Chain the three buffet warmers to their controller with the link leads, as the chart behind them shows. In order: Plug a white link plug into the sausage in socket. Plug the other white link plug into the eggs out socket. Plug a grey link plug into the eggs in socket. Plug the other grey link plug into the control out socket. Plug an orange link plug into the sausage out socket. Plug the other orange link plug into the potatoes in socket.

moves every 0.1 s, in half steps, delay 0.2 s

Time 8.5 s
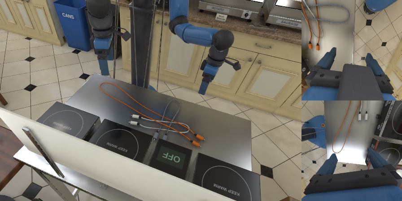C545 R465610405502600498499498400094e444577480 L573635410500600500550500586094e543596481

hold
B501504496
B505515484
B510530470
R506502494 B514542459
B516549451
B517551448
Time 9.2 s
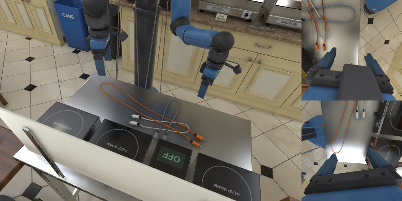C545 R462610403503600497492497400094e447577478 L570634400501600499556501583094e545596474

B517549450
B515542457
B511531467
B506517480
hold
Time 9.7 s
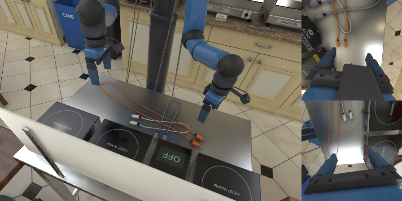C545 R461610390501600498474498403094e458577469 L567635368500600500570500572094e554596447

hold
hold
hold
hold
hold
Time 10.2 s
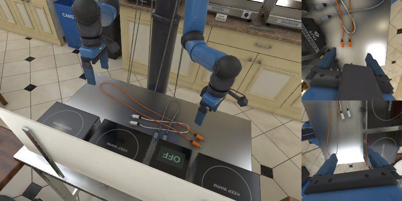C545 R458610391502600497472497404094e459577467 L564634366500600499571500570094e554596442

hold
hold
hold
R480502533490508500500 L463506516504490504460
R461508562482518501500 L427516527510480510460
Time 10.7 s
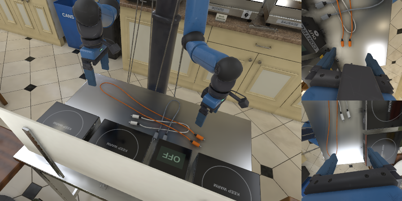C545 R459610390502600497472498404094e459577467 L564635365500600500571500570094e554596442

R450514578482522501500 L408520532511476513460
R446514584484524501500 L402522534511474515460
R446514586486524501500 L400522534509472516460
R448512586490524502500 L398522533509472516471
R448512588494524502500 L400522532509474516500
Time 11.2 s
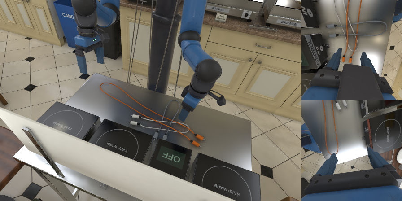C545 R446613410498598481454482413094e455592492 L540641374487599508553500585053e550597448

R446514588496524502500 L400524532509474518500
R446514588496526502500 L400522532507472518500
R446514590498526502500 L403522530505474518500
R446514590502524500500 L411524528503476518500
R448514590504524500500 L423526523503478516500
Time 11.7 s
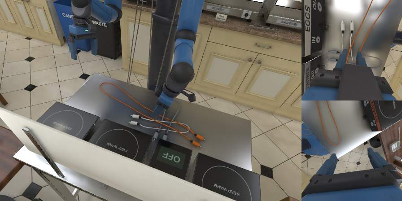C545 R431617434492597477435477428094e456599515 L512647382470595510530500595032e547599454

R448514590504524500500 L445532514503482514500
R448514588506524500500 L466536506502486510500
R448514588508524500500 L484524501
R448514590506524500500 L494510500
R448514588504524500500 L498502500500500502500
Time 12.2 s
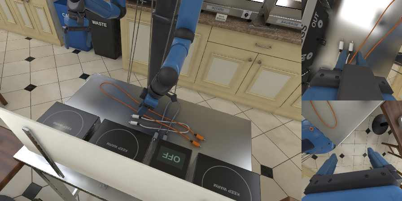C545 R417621459488598483420480444094e461600529 L499655386459591507516500599032e547599458

R450512582502522502500 L500500500
R457510572500520502500
R465508558500516504500
R480506533502510504500
R494502510
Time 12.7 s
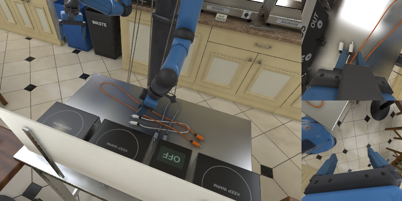C545 R405623479485598486411480460094e468599535 L498655386459591507516500599032e547599458

R498500500500500500500
hold
R500500500
L498504502500500500497
L490522502500502500500
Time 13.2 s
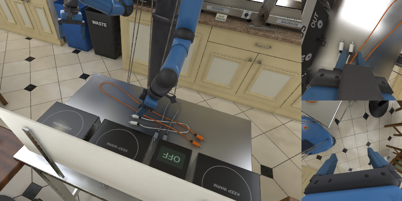C545 R403624481484598486410480462094e470599536 L498655386459591507516500599032e547599458

L484542501
L484542501
L486532499
L492518500
L498506502
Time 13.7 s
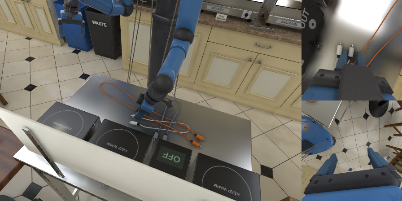C545 R403624481484598486410480462094e470599536 L495664386459591507517500599029e546599456

L500502502
hold
hold
hold
L500498500500502500471
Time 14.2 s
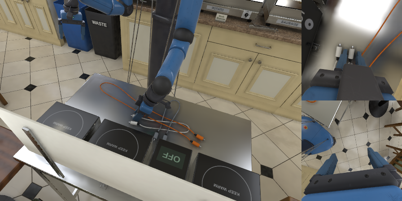C545 R403624482484598486410480462094e470599536 L494665386459591507517500599029e546599456

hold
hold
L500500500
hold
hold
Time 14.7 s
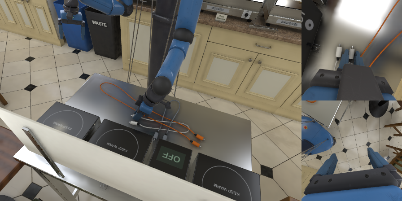C545 R403624482484598486410480462094e470599536 L494665386459591507518500598015e546599456

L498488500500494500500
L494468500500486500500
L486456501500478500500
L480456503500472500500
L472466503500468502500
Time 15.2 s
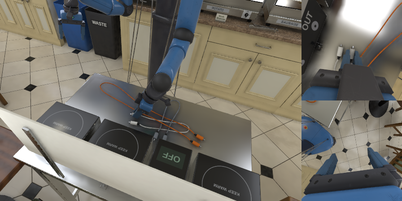C545 R403624481484598486410480462094e470599536 L493659386458591503507500600015e546599459

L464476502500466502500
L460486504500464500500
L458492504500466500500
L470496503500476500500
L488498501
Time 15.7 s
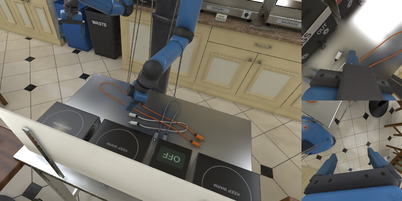C545 R403624482484598486410480462094e470599536 L483653387460591490475500597000e547600463

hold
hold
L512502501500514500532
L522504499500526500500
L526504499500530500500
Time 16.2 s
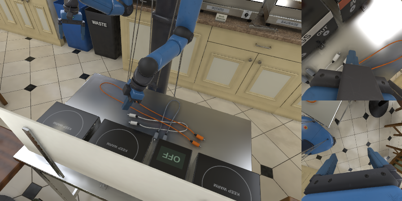C545 R403624482484598486410480462094e470599536 L482653387460591488472500596000e547600463

L526506501500532500500
L526506499500532500500
L526506499500532500500
L526506501500530500500
L526504499500526500500
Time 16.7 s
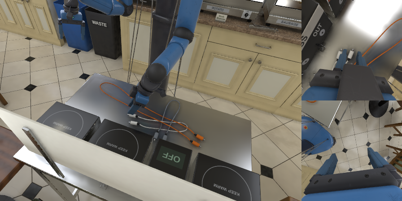C545 R403624482484598486410480462094e470599536 L490655387458591502505500600032e546599459

L518502499500516500500
L508502500
hold
L502500500
hold
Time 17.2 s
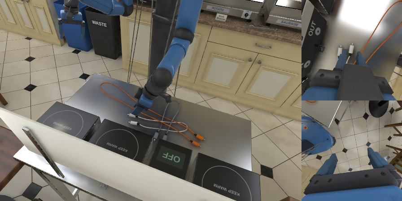C545 R403624482484598486410480462094e470599536 L494656387458591507518500598032e546599458

hold
L492522502502502500500
L486542503502504500500
L486540501
L488530499
L494518500
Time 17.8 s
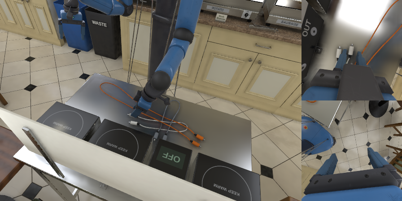C545 R403624482484598486410480462094e470599536 L492662388459591509519499598032e545599456

L498508502
hold
hold
hold
L500500500500500500468
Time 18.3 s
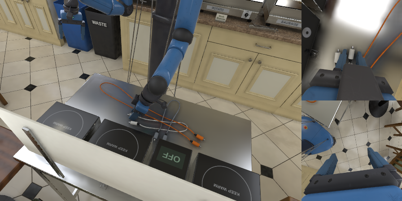C545 R403624482484598486410480462094e470599536 L490665388459591509519499598032e545599455

hold
hold
hold
hold
hold
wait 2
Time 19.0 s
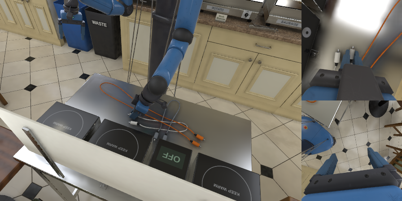C545 R403624482484598486410480462094e470599536 L490665388459591509519499598014e545599455

L500494500
L496476500500492500500
L490460500500482500500
L486458501500474500500
L480462501500468500500
L472472503500466500500
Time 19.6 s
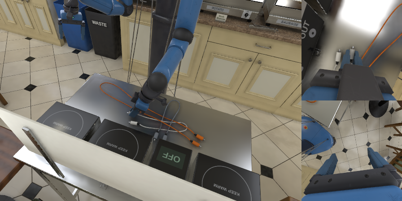C545 R403624481484598486410480462094e470599536 L489659387458591504510500600014e546599458

L464480502500466500500
L462488502500464502500
L460492504500464502500
L460496504500466502500
L462498504500466500500
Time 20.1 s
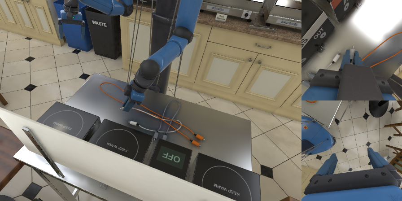C545 R403624482484598486410480462094e470599536 L480654388459591490476500597014e546599462

L462498504500464500500
L460500504500464502500
L460502504500464502500
L462502504500466500500
L462502504500466500500
